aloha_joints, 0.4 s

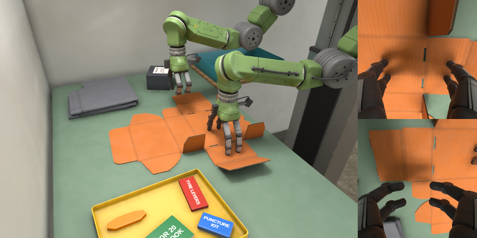R joints -3 8 23 78 130 141 40, 515 -153 77, -1 9 -100, 0 100 9, 46, tips 19 -31 131, 18 31 131, -18 31 131, -18 -31 131. L joints -14 -12 39 73 138 122 62, 446 104 16, 1 0 -100, 0 100 0, 122, tips 19 68 146, 18 -69 146, -18 -69 146, -18 69 147. Torso joints 767. Base. Camera 806 719 540, -26 -80 -54, -95 32 0
[-0.250, -0.217, 0.678, 1.265, 2.403, 2.134, 1.085, 0.96, 0.019, 0.068, 0.146, 0.018, -0.069, 0.146, -0.018, -0.069, 0.146, -0.018, 0.069, 0.147, -0.054, 0.140, 0.399, 1.366, 2.273, 2.468, 0.696, 0.37, 0.019, -0.031, 0.131, 0.018, 0.031, 0.131, -0.018, 0.031, 0.131, -0.018, -0.031, 0.131, 0.767, 0.000, 0.000, 0.000]

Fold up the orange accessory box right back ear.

[-0.249, -0.202, 0.643, 1.246, 2.425, 2.091, 1.117, 0.85, 0.019, 0.062, 0.148, 0.018, -0.061, 0.149, -0.018, -0.067, 0.147, -0.018, 0.066, 0.148, -0.058, 0.330, 0.186, 1.191, 2.501, 2.113, 0.917, 0.37, 0.019, -0.031, 0.131, 0.018, 0.031, 0.130, -0.018, 0.031, 0.130, -0.018, -0.031, 0.131, 0.765, 0.000, 0.000, 0.000]
